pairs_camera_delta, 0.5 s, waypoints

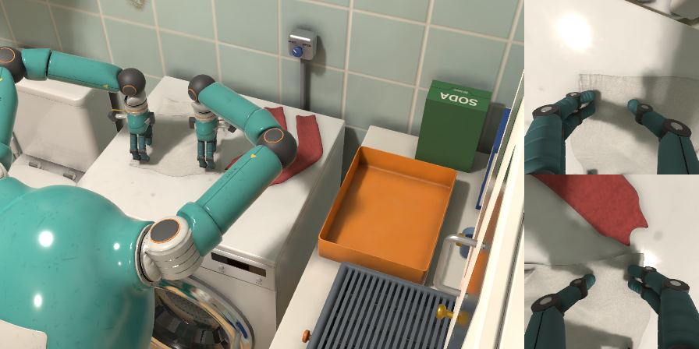R -141 -52 1858, 3 69 72, -15 72 -68, 45, tips 0 -32 145, 12 30 147, -12 31 147. L -323 -72 1884, 3 69 73, 15 -72 68, 45, tips 0 31 146, 12 -31 146, -12 -31 147. Base. Camera 2181, -3 -69 -72

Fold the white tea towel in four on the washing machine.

R: position x=-2 y=+7 z=+7 rotation rx=+0.3 ry=+0.5 rz=+0.1 grip=+1 thumb thumb_x=+0 thumb_y=+0 thumb_z=+0 index index_x=+0 index_y=+0 index_z=+0 middle middle_x=+0 middle_y=+1 middle_z=+0 | L: position x=+0 y=+7 z=+7 rotation rx=-0.1 ry=+0.3 rz=+0.2 grip=+1 thumb thumb_x=+0 thumb_y=+0 thumb_z=-1 index index_x=+0 index_y=+0 index_z=+0 middle middle_x=+0 middle_y=-1 middle_z=+0 | base forward=+0 left=+0 turn_left=+0.0
